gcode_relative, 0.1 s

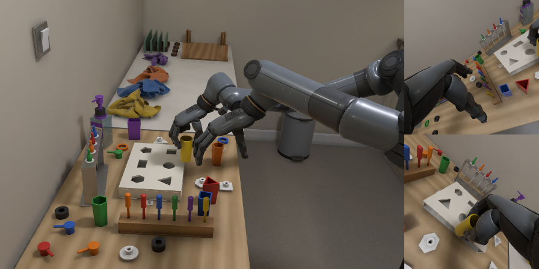R 699 -292 130, -1 -2 -100, 100 0 -1, 32, tips 17 21 123, 26 69 125, 6 69 124, -13 42 57. L 631 -15 256, 0 0 -100, -100 0 0, 96, tips 17 13 122, 29 -106 123, 6 -107 125, -18 -107 121. Base. Camera 793 831 764, -11 -88 -47, -99 10 6

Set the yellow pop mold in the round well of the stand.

T1 G91 G1 X15.9 Y-0.1 Z-1.7 A0.0 B0.0 C0.0 S17.4
